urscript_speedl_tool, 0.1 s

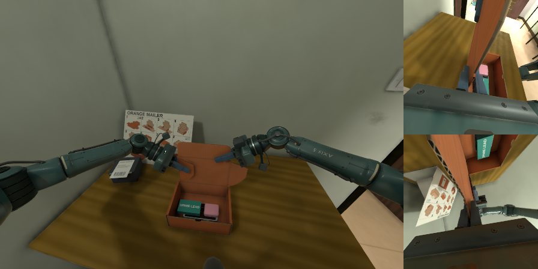R 61 339 375, -86 50 11, -13 -1 -99, 2. L -59 402 387, 86 50 -11, -13 -1 -99, 10. Base. Head 4 32. Camera 567, 0 53 85, 100 0 0

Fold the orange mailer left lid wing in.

speedl(in_tool([0.000, 0.000, 0.000, 0.00, 0.00, 0.00]), a=5) # right
rq_move(254) # right
speedl(in_tool([0.000, 0.000, 0.000, 0.00, 0.00, 0.00]), a=5) # left
rq_move(252) # left
set_base([0.000, 0.000, 0.00])
set_head([0.00, 0.00])
